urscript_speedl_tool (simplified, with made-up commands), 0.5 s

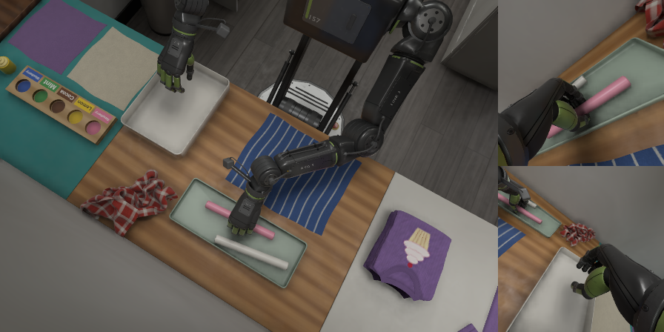R -160 820 491, 0 100 -7, -51 -6 -86, 30, tips 15 24 125, 21 69 125, 4 70 125, -12 70 122, -28 72 109. L -6 998 128, -5 100 -9, 47 10 88, 21, tips 15 -28 125, 21 -64 125, 4 -64 125, -13 -63 122, -28 -64 110. Base. Camera 1820, 3 96 29, 100 -3 0

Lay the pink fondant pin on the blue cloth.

right: speedl(in_tool([0.000, -0.001, 0.000, 0.00, 0.00, 0.00]), a=5)
right: rq_move(176)
right: set_thumb([0.000, 0.000, 0.000])
right: set_index([0.000, 0.000, 0.000])
right: set_middle([0.000, 0.000, 0.000])
right: set_ring([0.000, 0.000, 0.000])
right: set_little([0.000, 0.000, 0.000])
left: speedl(in_tool([0.000, 0.000, -0.019, 0.00, 0.00, 0.00]), a=5)
left: rq_move(247)
left: set_thumb([0.005, -0.050, -0.027])
left: set_index([0.000, 0.034, -0.015])
left: set_middle([0.001, 0.021, -0.008])
left: set_ring([0.001, 0.009, -0.003])
left: set_little([0.000, 0.002, 0.000])
set_base([0.000, 0.000, 0.000])
